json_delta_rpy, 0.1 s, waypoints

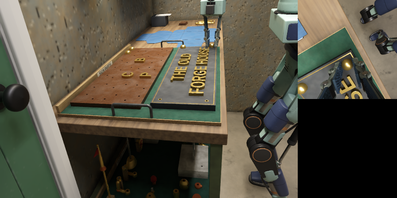R 341 -39 905, 1 1 -100, -97 25 0, 26. Base. Camera 318 1087 1202, 26 -85 -46, -96 -25 -9

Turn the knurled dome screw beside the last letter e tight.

{"arm": {"position": {"x": -0.6, "y": -0.1, "z": 0.8}, "rotation": {"roll": 0.0, "pitch": 0.7, "yaw": -27.5}, "grip": 0.12}, "base": {"forward": 0.0, "left": -0.5, "turn_left": 0.0}}
